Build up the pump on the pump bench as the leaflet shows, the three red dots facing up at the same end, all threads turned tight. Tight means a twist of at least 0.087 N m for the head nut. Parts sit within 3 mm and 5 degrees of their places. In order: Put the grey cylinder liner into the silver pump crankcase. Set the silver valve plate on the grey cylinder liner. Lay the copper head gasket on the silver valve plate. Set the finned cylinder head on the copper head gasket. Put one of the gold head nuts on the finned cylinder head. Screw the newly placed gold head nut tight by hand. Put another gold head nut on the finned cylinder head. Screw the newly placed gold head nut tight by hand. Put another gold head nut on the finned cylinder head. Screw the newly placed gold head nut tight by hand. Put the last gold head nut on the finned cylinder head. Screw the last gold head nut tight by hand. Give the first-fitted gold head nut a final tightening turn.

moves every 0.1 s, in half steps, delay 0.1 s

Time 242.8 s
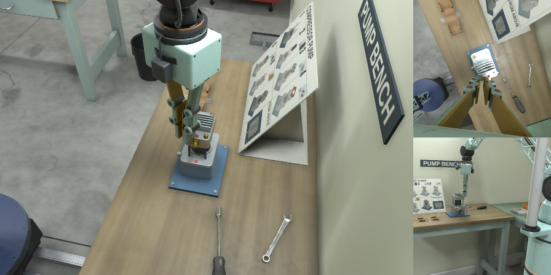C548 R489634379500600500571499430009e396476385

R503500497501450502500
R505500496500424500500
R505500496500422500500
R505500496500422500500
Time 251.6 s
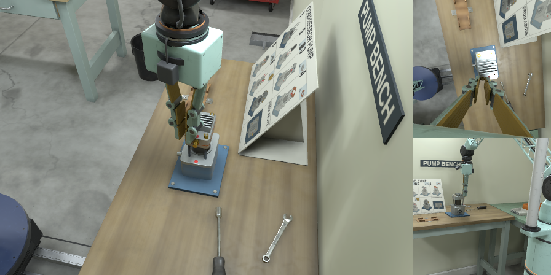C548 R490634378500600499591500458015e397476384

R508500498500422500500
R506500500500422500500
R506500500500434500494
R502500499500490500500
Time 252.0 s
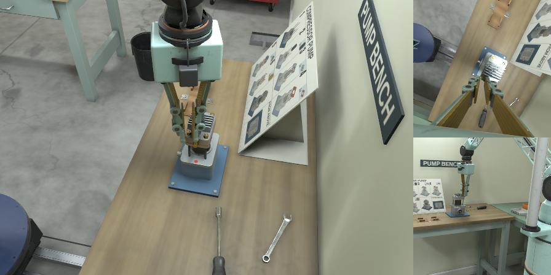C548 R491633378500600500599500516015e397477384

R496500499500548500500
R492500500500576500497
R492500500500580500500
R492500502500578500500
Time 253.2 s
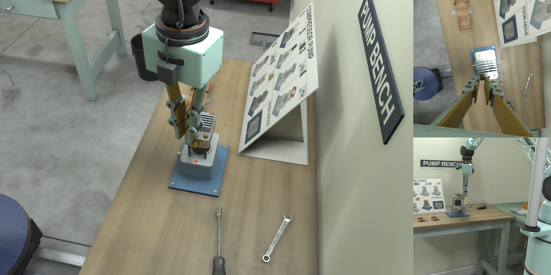C548 R490633378500600500591500458015e397476384

R508500498500424500500
R508500500500422500500
R506500500500428500500
R504500501500456500500
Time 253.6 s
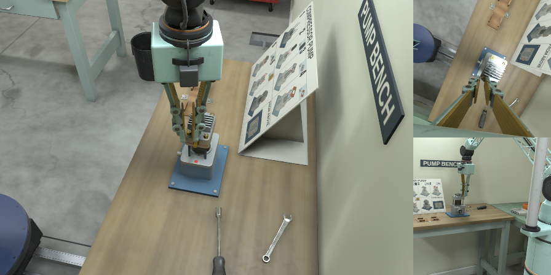C548 R491633378500600500599500517015e397477384

hold
R500500500
hold
R500500500500506500494
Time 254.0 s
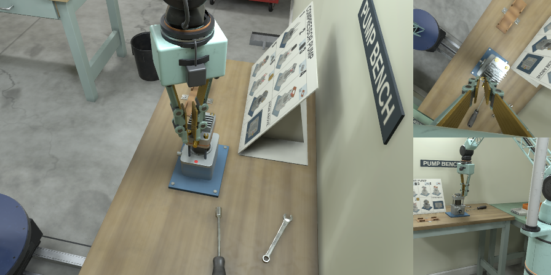C548 R492633378500600500596500529015e398477384

R498500499500534500500
R494500500500562500500
R492500500500576500500
R492500502500578500497
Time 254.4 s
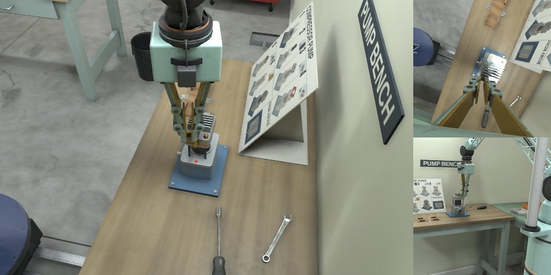C548 R491634378500600500600500497010e397477384

R492500502500578500500
R493500504501576502500
R493500504501576502500
R495500504501566502505
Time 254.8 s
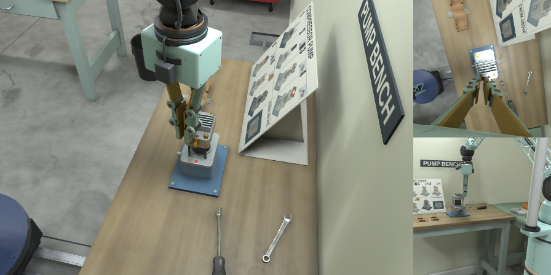C548 R489634378501600499580499441010e396476384

R498500501501510502500
R503500497502450501500
R505500496502426499500
R507500496500422500500
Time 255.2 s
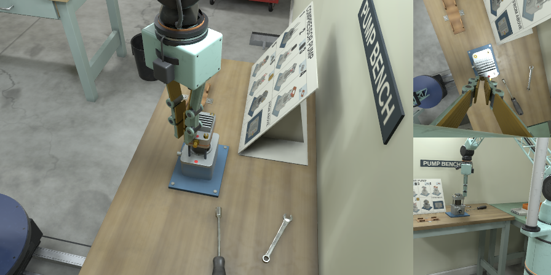C548 R489634378500600500583500445015e396476384

R508500498500422500500
R508500498500422500500
R506500498500422500500
R506500500500434500494
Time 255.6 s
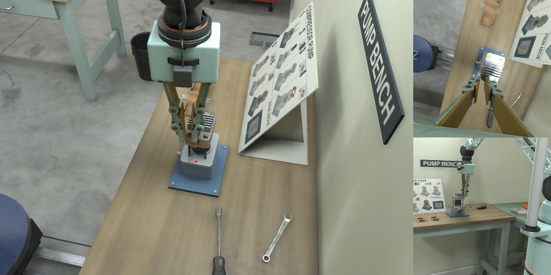C548 R491633378500600500600500502015e397477384

R502500499500490500500
R496500501500550500500
R492500500500576500497
R492500502500578500500
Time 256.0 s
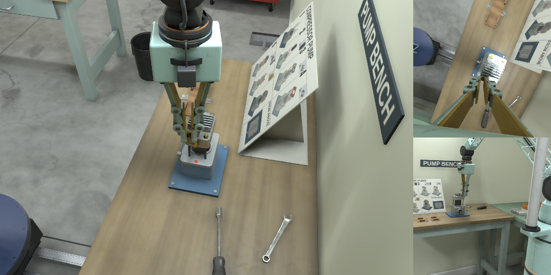C548 R491634378500600500600500497010e397477384

R492500502501578502500
R493500504501578502500
R493500504501576502500
R495500505500566500505
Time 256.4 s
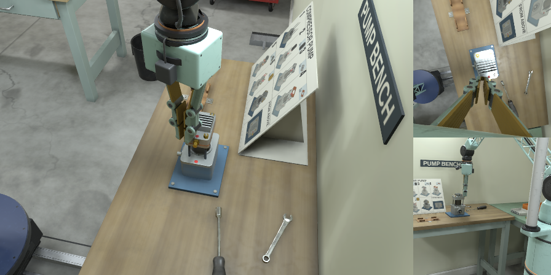C548 R489634378500600500580499440009e396476384

R498500501501510502500
R503500497502452501500
R507500496502426501500
R505500496500420500500
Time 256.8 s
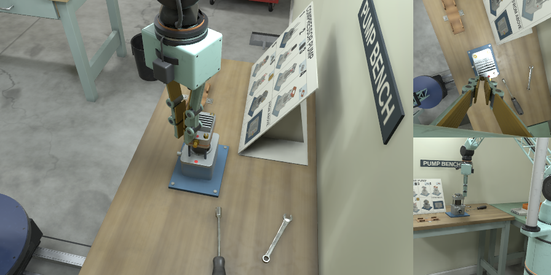C548 R489634378500600500583500444015e396476384

R508500498500420500500
R508500498500424500500
R508500500500424500500
R506500500500434500494
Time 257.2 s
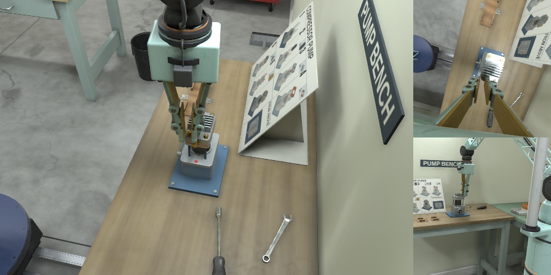C548 R491634378500600500600500502015e397477384

R500500500500490500500
R496500499500548500500
R492500500500574500497
R492500500500578500500
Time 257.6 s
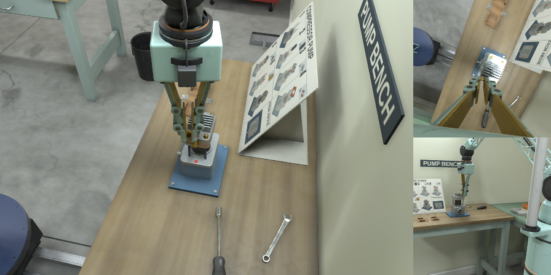C548 R491633378500600500600500497010e397477384

R492500502500578500500
R493500504501578502500
R493500504501578502500
R495500504501566502505
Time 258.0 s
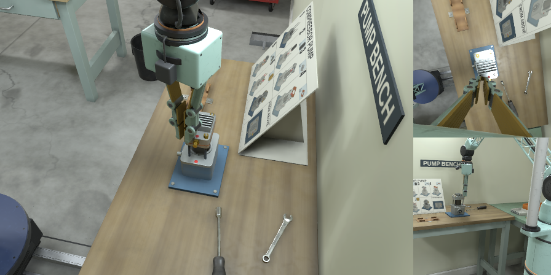C548 R489633378500600500580499440009e396476384

R498500501501510502500
R503500497502452501500
R505500496502424499500
R507500496500420500500
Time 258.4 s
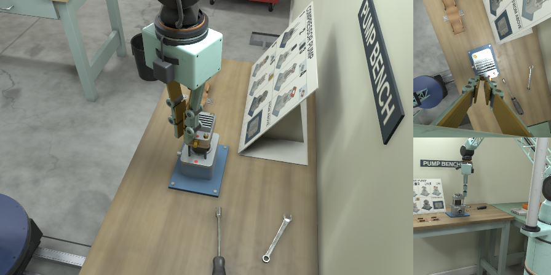C548 R489633378500600500583500444015e397476384

R508500498500422500500
R508500498500424500500
R506500500500424500500
R506500500500434500494
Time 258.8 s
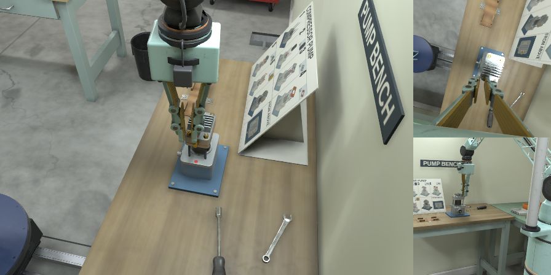C548 R491633378500600500600500502015e397477384

R502502499500488500500
R496500499500548500500
R492500500500576500500
R492500500500578500497
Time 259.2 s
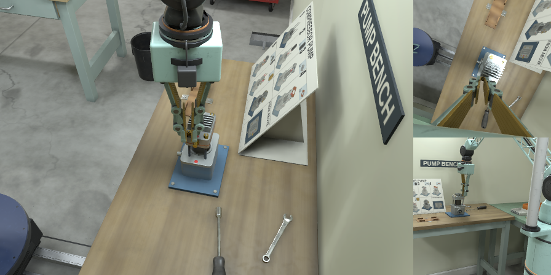C548 R491634378500600500600500496010e397477384

R492500502500576500500
R493498504501576502500
R493498504501578502500
R495498504501572502500
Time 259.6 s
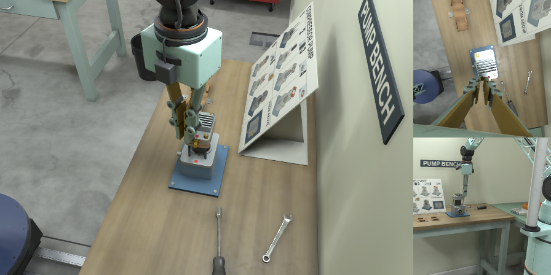C548 R489634378501600500580499440010e396476384

R497498503501544502500
hold
hold
hold
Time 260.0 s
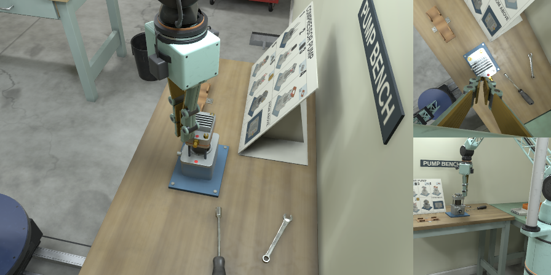C548 R489634379500600499561500421009e396476385

R501498498500466500505
R503498495500432500500
R505500495500422500500
R507502496500422500500
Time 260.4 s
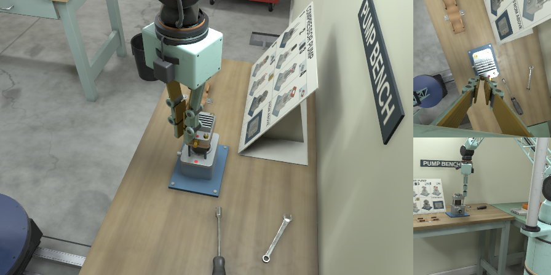C548 R489633378500600500584500445015e397476384

R508500498500422500500
R508500500500424500500
R508500500500424500500
R506502500500434500494
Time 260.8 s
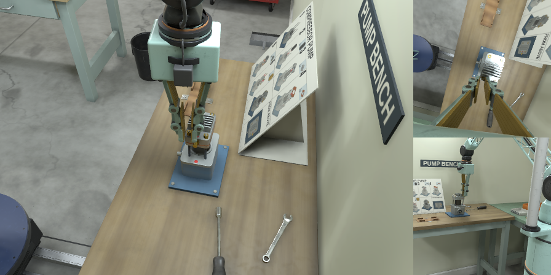C548 R491633378500600500600500502015e397477384

R500500500500490500500
R496500499500550500500
R492500500500574500500
R492500500500578500497
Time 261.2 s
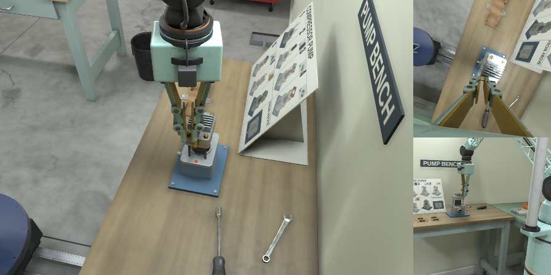C548 R491634378500600500600500497010e398477384

R492500502500578500500
R493500504500578500500
R493500504501578502500
R495500504502566501505
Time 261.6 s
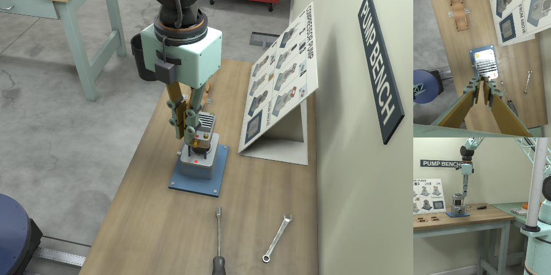C548 R489634378501600499580499440009e396476385

R498500501502510501500
R503500497501452502500
R507500496500426500500
R507500496500420500500
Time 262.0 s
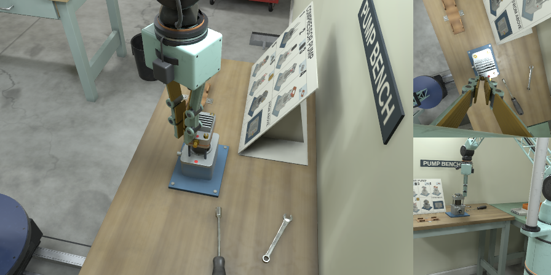C548 R489634378500600500583500444015e396476384

R505498496500422500500
R508500500500422500500
R508500500500422500500
R506500500500434500494
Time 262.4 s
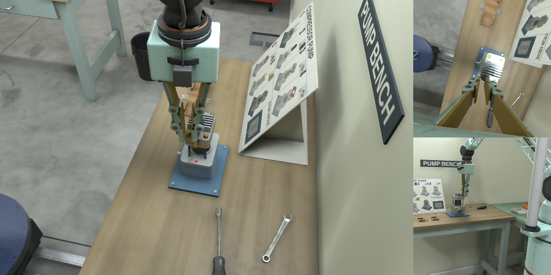C548 R491633378500600500600500503015e397477384

R500502500500490500500
R496500499500550500500
R494500500500576500500
R492500500500580500497
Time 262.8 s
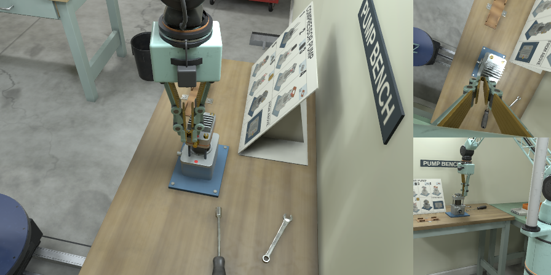C548 R491634378500600500600500497010e397477384

R492500502500578500500
R493500504501576502500
R493500504501576502500
R495500504501566502505
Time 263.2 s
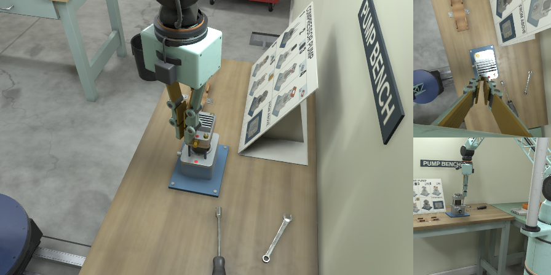C548 R489634378501600500581499441009e396476384

R498500501501512502500
R503500497501452502500
R505500496500424500500
R505500496500420500500
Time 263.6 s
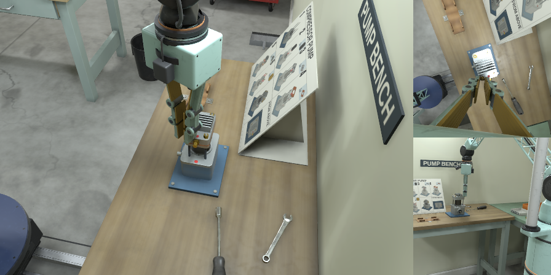C548 R489634378500600500583500445015e397476384

R508500498500422500500
R508500498500424500500
R508500500500424500500
R506500500500434500494
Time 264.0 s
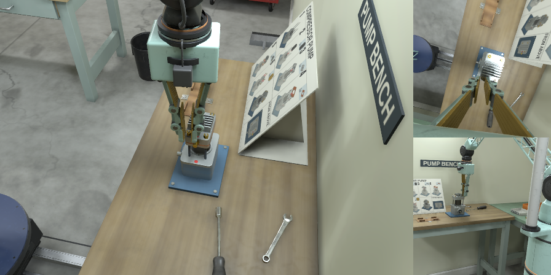C548 R491634378500600500600500502015e397477384

R500500500500488500500
R494500500500548500500
R492500500500576500500
R492500500500580500497
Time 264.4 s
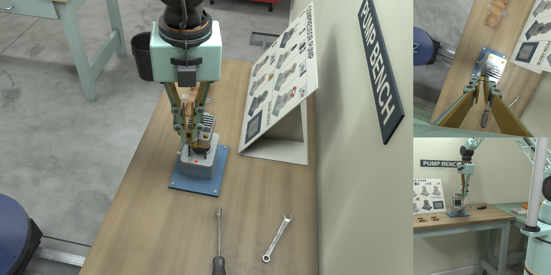C548 R491634378501600500600499497010e397477384

R492500502501578502500
R492500502501578502500
R493500504501578502500
R495500504500566500505
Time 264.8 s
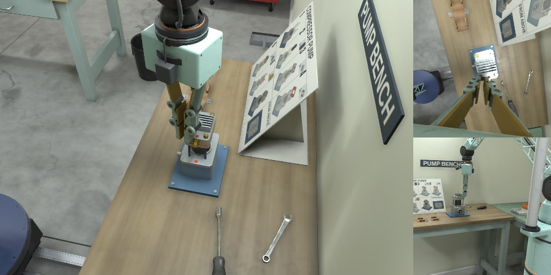C548 R489634378500600499580499440010e396476384

R498500501501510502500
R503498497501450502500
R507500496501424502500
R505500496500420500500
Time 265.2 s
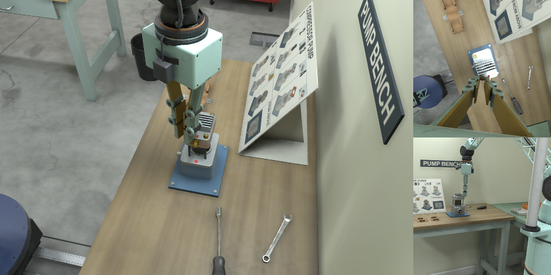C548 R489633378500600499583500445015e396476385

R508500498500422500500
R508500498500424500500
R508500500500424500500
R506500500500428500500
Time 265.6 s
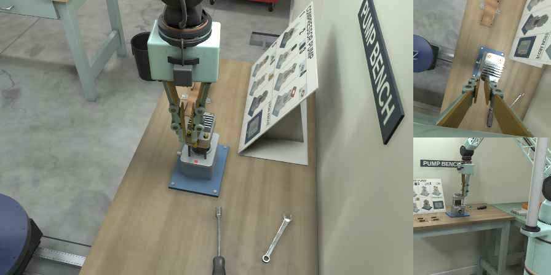C548 R491634378500600500600500502015e397477384

R504500501500456500500
R502502499500486500500
hold
hold
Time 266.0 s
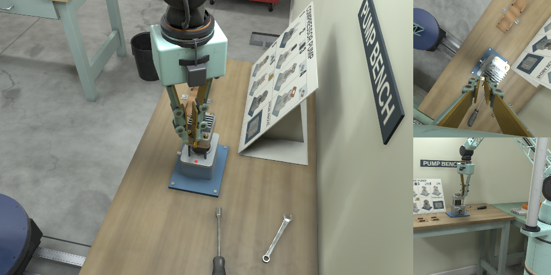C548 R492634378500600500596500529015e398477384

R496500501500534500494
R494500500500568500500
R492500500500578500500
R492500500500578500500
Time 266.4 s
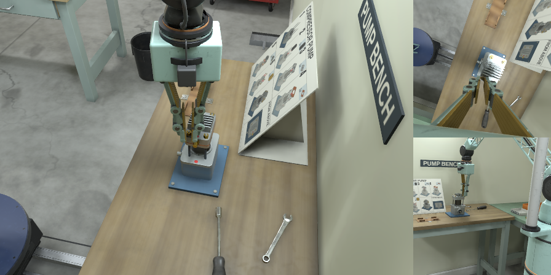C548 R491634378500600500600500496011e397477384

R492500502500576500497
R493500504502576499500
R493498506502578501500
R495498505501566502505
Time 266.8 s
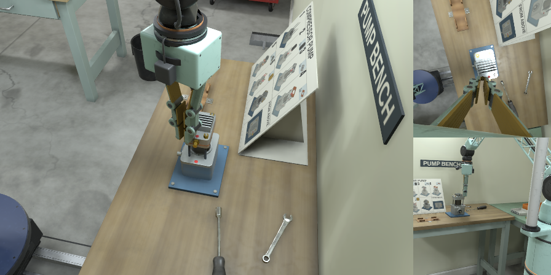C548 R489634378501600500580499440010e396476384

R501498502501510502500
R503498497501450502500
R507502494500426500500
R505502496500422500500
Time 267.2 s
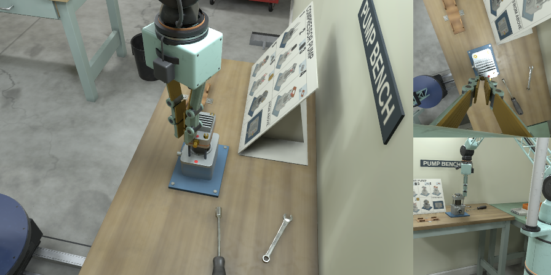C548 R489633378500600500583500445015e396476385

R505500496500422500500
R508500498500422500500
R508500500500422500500
R506500500500434500494
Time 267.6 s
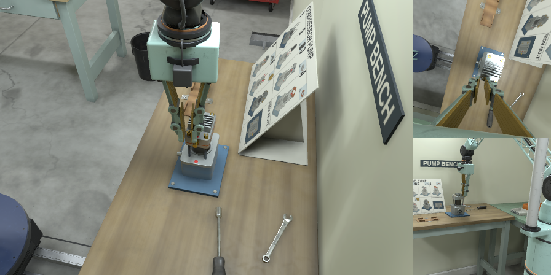C548 R491633378500600500600500502015e397477384

R500500500500490500500
R496500499500548500500
R492500500500574500500
R492500502500580500497
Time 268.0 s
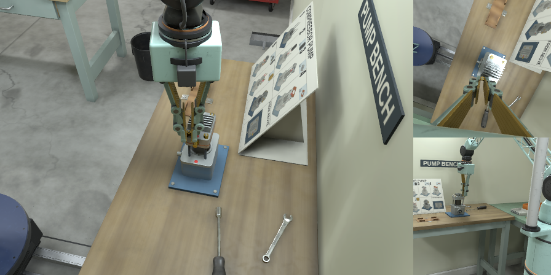C548 R491634378501600500600499497010e397477384

R492500502501580502500
R493500504501578502500
R493500504501576502500
R495500504502566499505
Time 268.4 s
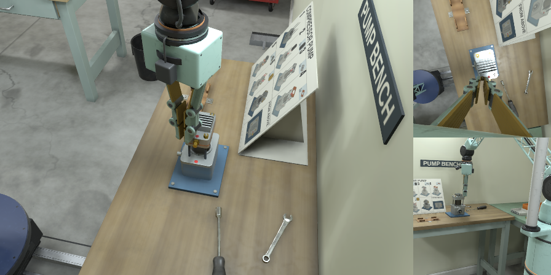C548 R489634378500600499580499440009e396476384

R498500501502510501500
R503500497501450502500
R507500496501424502500
R505500496500422500500
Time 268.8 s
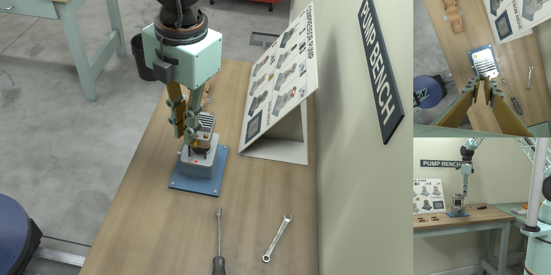C548 R489634378500600500583500445015e396476384

R508500498500422500500
R508500500500422500500
R508500500500424500500
R506500500500434500494
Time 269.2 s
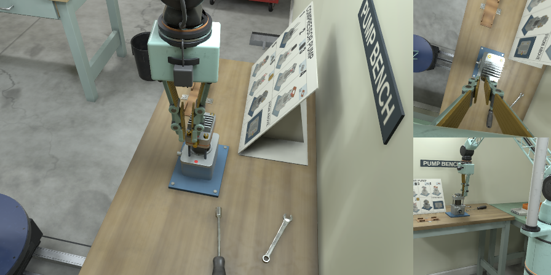C548 R491633378500600500600500502015e397477384

R500500500500490500500
R496500499500550500500
R492500500500574500500
R492500500500578500497
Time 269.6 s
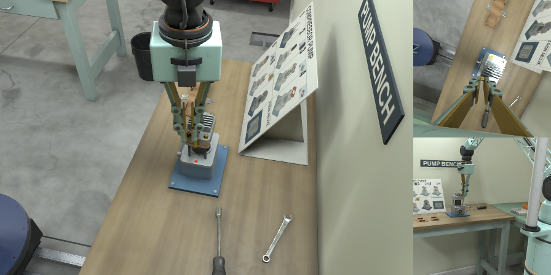C548 R491633378500600500600500497010e397477384

R492500502500578500500
R492500502501578502500
R493500504501578502500
R495500504501566502505
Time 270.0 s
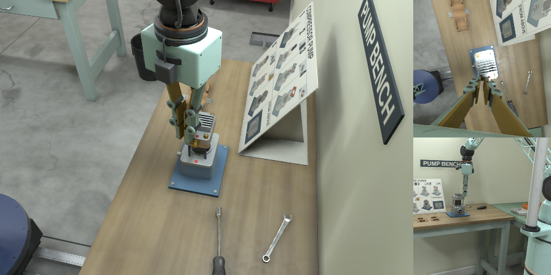C548 R489634378501600500580499440009e396476384

R498500501501510502500
R503500497501452502500
R505500496501426502500
R505500496500420500500
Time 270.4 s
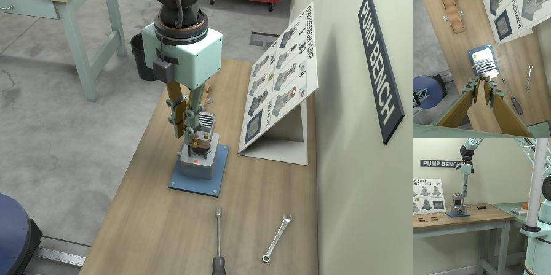C548 R489633378500600499583500444015e396476384

R507500496500422500500
R508500498500424500500
R508500500500422500500
R506500500500434500494
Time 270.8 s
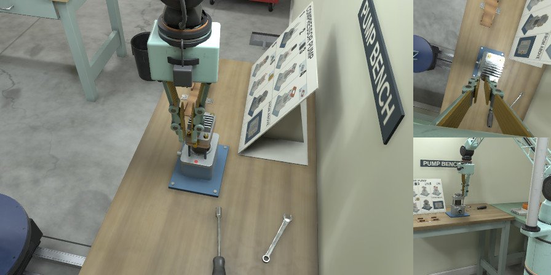C548 R491634378500600500600500502015e397477384

R500500500500490500500
R496502499500548500500
R492500500500574500497
R492500502500580500500
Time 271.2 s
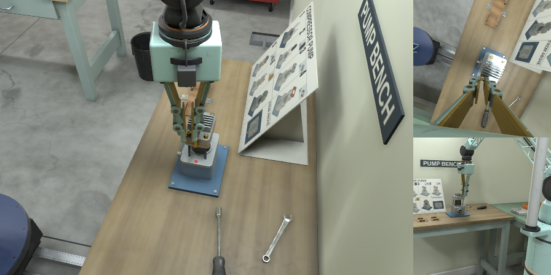C548 R491633378500600500600500497010e397477384

R492500502501580502500
R492500502501578502500
R493500504501576502504
R495500505500572500500
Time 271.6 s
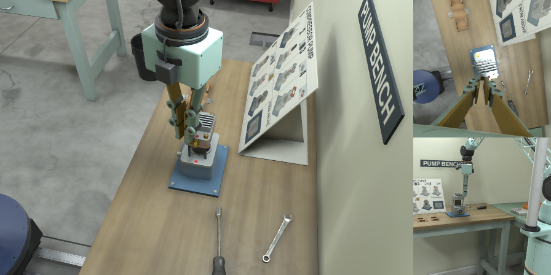C548 R489634378500600500580500440011e396476384

R497500503500544500500
hold
hold
hold
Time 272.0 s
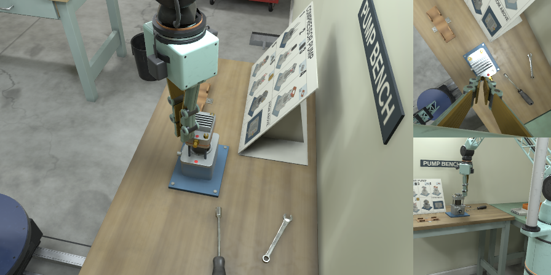C548 R489634379500600500561500421010e396475385

R500500500500500500500
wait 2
R502500499500466500510
R505500496500432500505
R505500496500422500500
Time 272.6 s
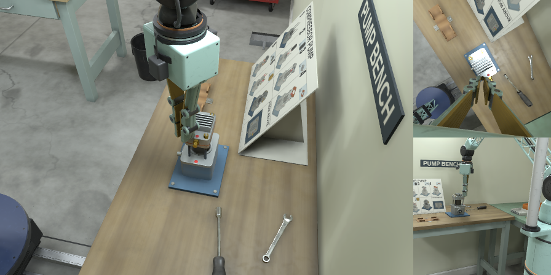C548 R489634379500600500569500428010e396476384

R505500496500422500500
R506500498500422500500
R506500498500424500500
R508500500499424498500
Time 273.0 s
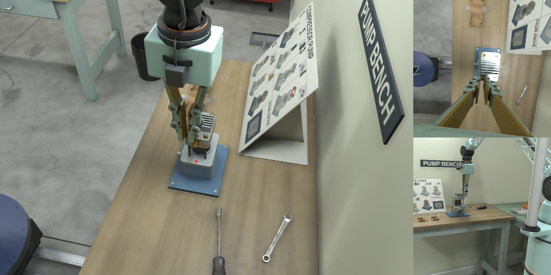C548 R490634378499600501598501480012e397477384

R508500500499428498500
R504500501498456499500
R500500500500486500500
hold
